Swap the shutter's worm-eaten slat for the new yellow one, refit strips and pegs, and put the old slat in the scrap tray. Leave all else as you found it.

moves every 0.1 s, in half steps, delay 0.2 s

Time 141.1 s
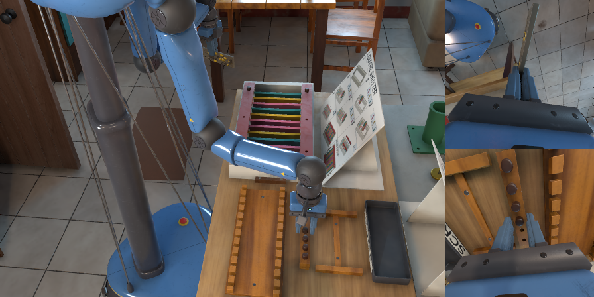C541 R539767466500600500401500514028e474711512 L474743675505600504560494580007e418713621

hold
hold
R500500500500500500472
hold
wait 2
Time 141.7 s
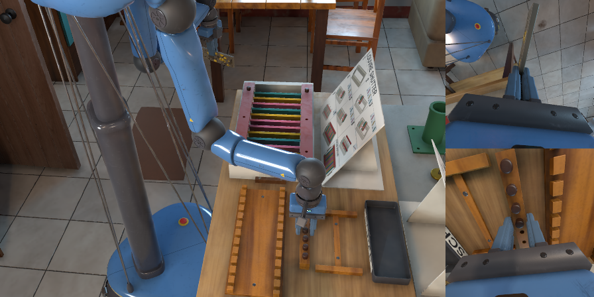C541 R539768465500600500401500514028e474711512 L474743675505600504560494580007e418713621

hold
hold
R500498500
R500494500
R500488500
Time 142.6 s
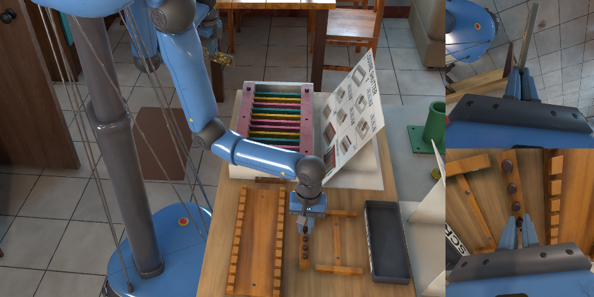C541 R539764466500600500401500514014e474711512 L474743675505600504560494580007e418713621

R503458523
R506456547
R510464572
R512472592
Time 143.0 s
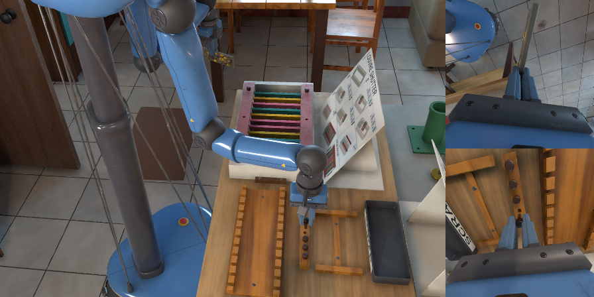C541 R540756469500600500401500514014e474712513 L474743675505600505560494580007e418713621

R512478601
R512482601
R514488602
R514492602
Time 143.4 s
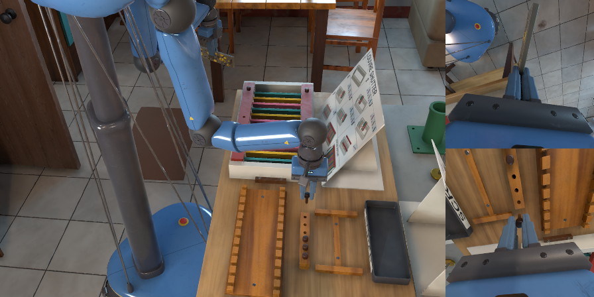C541 R542749489500600499401500514014e471712518 L474743675505600504560494580007e418713621

R514496602
R514498602
R515500603
R515502603
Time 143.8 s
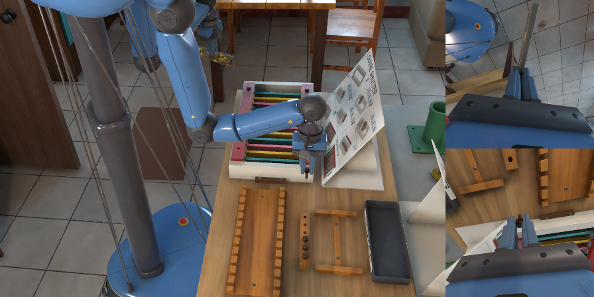C541 R546748512500600499401500514014e470713522 L474743675505600505560494580007e418713621

R514502605
R515500603
R515500603
R515500603
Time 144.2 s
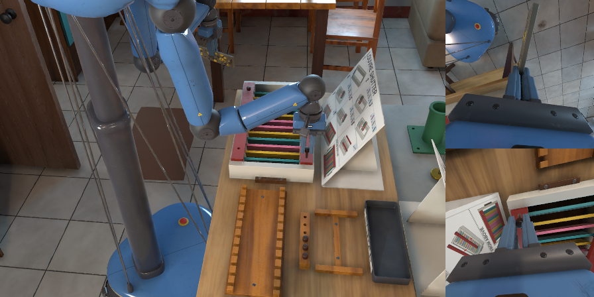C541 R549748534500600499401500514014e474712525 L474743675505600504560494580007e418713621

R515500603
R514500605
R514500602
R515500596
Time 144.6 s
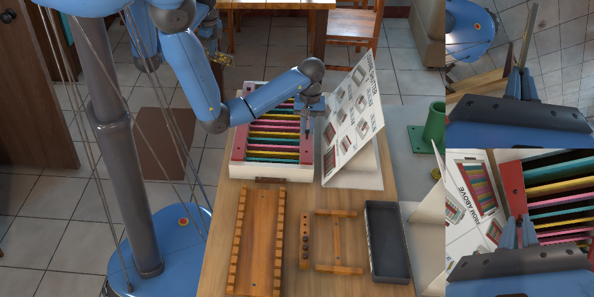C541 R552748557500600499401500514014e481710532 L474743675505600504560494580007e418713621

R512502580
R508504559
R507504545
R505504535
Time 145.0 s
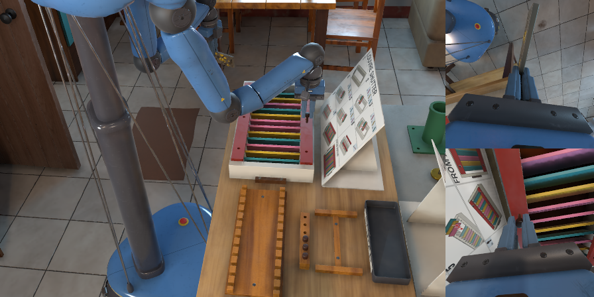C541 R555748576500600500401500514014e487707539 L474743675505600504560494580007e418713621

R502502517
hold
hold
R500500500
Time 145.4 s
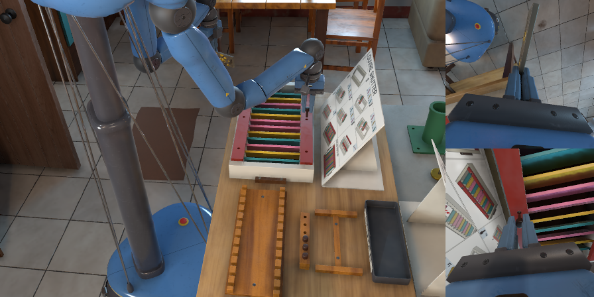C541 R556749582500600500401500514014e489706541 L474743675505600504560494580007e418713621

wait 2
R499506497
R501510494
R500512496
R499514497
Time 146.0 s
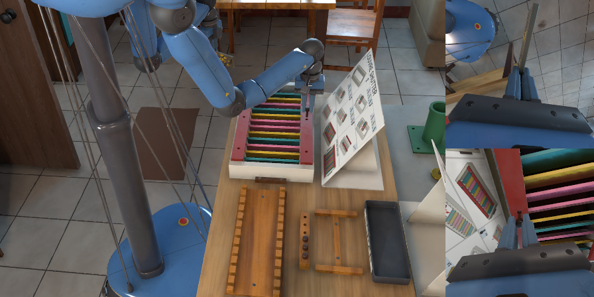C541 R556750582500600500401500514014e489706541 L474743675505600504560494580007e418713621

R498516499
R499516502
R499520502
R500524500
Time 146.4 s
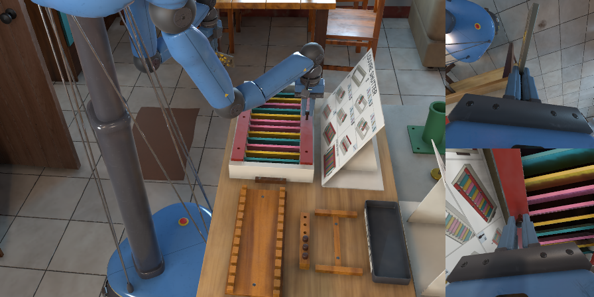C541 R556753582500600500401500514014e488706541 L474743675505600504560494580007e418713621

R500526500
R500524500
R500522500
R501516498500500500500
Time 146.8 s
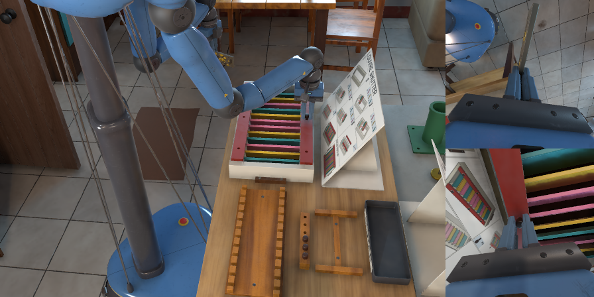C541 R556757582500600500401500514014e488707540 L474743675505600504560494580007e418713621

R501512498
R501510498
R501504498
R501498498
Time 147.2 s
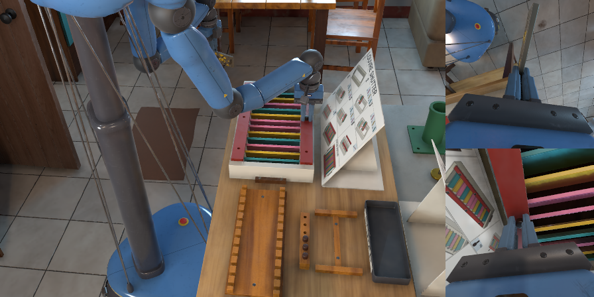C541 R556758582500600500401500514014e488707540 L474743675505600504560494580007e418713621

hold
hold
hold
R501496498500500500514
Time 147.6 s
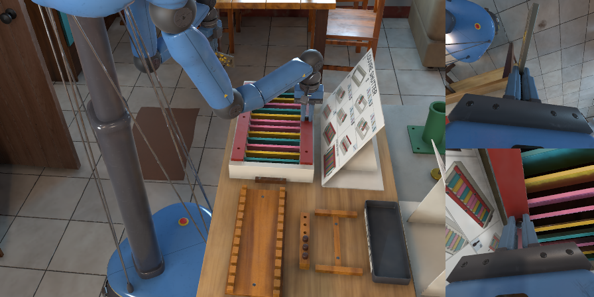C541 R556758582500600500401500514014e488707540 L474743675505600504560494580007e418713621

hold
hold
hold
R498500499
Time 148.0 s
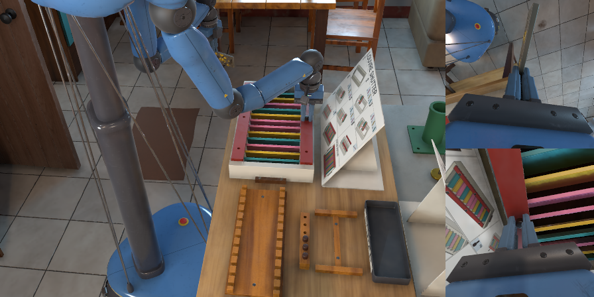C541 R556758582500600500401500514022e488707540 L474743675505600504560494580007e418713621

hold
R497498501
R498482499
R499466490
